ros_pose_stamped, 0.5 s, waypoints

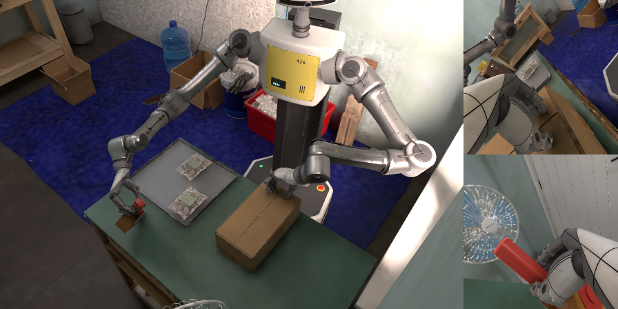R 845 -266 956, 16 81 -56, 98 -20 0, 16, tips 15 31 134, 25 63 135, 6 63 135, -11 62 131. L 513 135 891, 17 -9 -98, 23 97 -5, 36, tips 14 -24 134, 25 -76 135, 7 -77 135, -11 -77 131. Base. Camera 1318 389 2003, -59 -33 -73, -47 88 -3
right_pose: {position: {x: 0.8451, y: -0.2664, z: 0.9557}, orientation: {x: -0.684, y: -0.559, z: -0.362, w: 0.296}}
right_gripper: {position: 0.0158}
right_thumb: {thumb_x: 0.0153, thumb_y: 0.0309, thumb_z: 0.1340}
right_index: {index_x: 0.0248, index_y: 0.0631, index_z: 0.1355}
right_middle: {middle_x: 0.0064, middle_y: 0.0627, middle_z: 0.1353}
right_ring: {ring_x: -0.0105, ring_y: 0.0623, ring_z: 0.1308}
left_pose: {position: {x: 0.5127, y: 0.1346, z: 0.8915}, orientation: {x: 0.111, y: 0.989, z: -0.034, w: 0.087}}
left_gripper: {position: 0.0357}
left_thumb: {thumb_x: 0.0143, thumb_y: -0.0243, thumb_z: 0.1338}
left_index: {index_x: 0.0249, index_y: -0.0755, index_z: 0.1349}
left_middle: {middle_x: 0.0066, middle_y: -0.0769, middle_z: 0.1354}
left_ring: {ring_x: -0.0114, ring_y: -0.0774, ring_z: 0.1311}
base: {forward: 0.0000, left: 0.0000, turn_left: 0.000}

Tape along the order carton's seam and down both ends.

right_pose: {position: {x: 0.8623, y: -0.1828, z: 1.0243}, orientation: {x: -0.598, y: -0.508, z: -0.490, w: 0.379}}
right_gripper: {position: 0.0007}
right_thumb: {thumb_x: 0.0204, thumb_y: 0.0692, thumb_z: 0.1179}
right_index: {index_x: 0.0212, index_y: 0.0400, index_z: 0.1245}
right_middle: {middle_x: 0.0060, middle_y: 0.0516, middle_z: 0.1300}
right_ring: {ring_x: -0.0108, ring_y: 0.0586, ring_z: 0.1294}
left_pose: {position: {x: 0.5132, y: 0.1360, z: 0.8850}, orientation: {x: 0.110, y: 0.990, z: -0.036, w: 0.086}}
left_gripper: {position: 0.0373}
left_thumb: {thumb_x: 0.0143, thumb_y: -0.0232, thumb_z: 0.1346}
left_index: {index_x: 0.0248, index_y: -0.0773, index_z: 0.1358}
left_middle: {middle_x: 0.0062, middle_y: -0.0767, middle_z: 0.1352}
base: {forward: -0.0001, left: 0.0000, turn_left: 0.000}
